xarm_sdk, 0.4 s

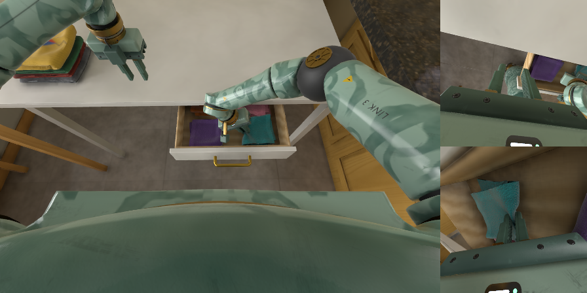R 447 -102 693, -1 -54 -84, -2 84 -54, 9. L 513 243 920, 0 0 -100, 2 -100 0, 32. Base. Head 0 69. Camera 144 1 1293, 36 0 -93, 0 -100 0
right.set_servo_cartesian([446.6, -102.2, 693.0, -147.0, -0.9, -179.4])
right.set_gripper_position(67)
left.set_servo_cartesian([512.7, 243.5, 920.2, 179.9, -0.2, 1.1])
left.set_gripper_position(250)
base.move(0.0, 0.0, 0.0)
head.move(0.1, 68.8)

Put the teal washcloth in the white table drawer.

right.set_servo_cartesian([446.5, -100.1, 691.1, -147.2, -0.9, -179.3])
right.set_gripper_position(33)
left.set_servo_cartesian([512.8, 243.4, 920.2, 179.9, -0.2, 1.1])
base.move(0.2, -0.1, 0.0)
